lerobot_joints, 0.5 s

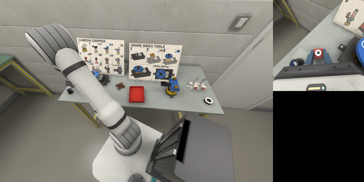R joints 12 33 116 39 -14 -30, 660 -165 27, 61 -29 -74, -41 -91 1, 29. Torso joints 407. Base. Head -62 52. Camera -41 84 632, 29 -54 -79, -88 -47 0
{"j1.pos": 12.3, "j2.pos": 33.4, "j3.pos": 115.6, "j4.pos": 39.1, "j5.pos": -13.6, "j6.pos": -29.7, "grip.pos": 27, "t1.pos": 407.2, "forward.pos": 0.0, "left.pos": 0.0, "turn_left.pos": 0.0, "pan.pos": -62.1, "tilt.pos": 51.9}

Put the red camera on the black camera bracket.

{"j1.pos": 14.4, "j2.pos": 29.1, "j3.pos": 114.9, "j4.pos": 45.9, "j5.pos": -9.9, "j6.pos": -37.5, "grip.pos": 0, "t1.pos": 407.2, "forward.pos": 0.1, "left.pos": 0.0, "turn_left.pos": 0.0, "pan.pos": -62.1, "tilt.pos": 51.9}
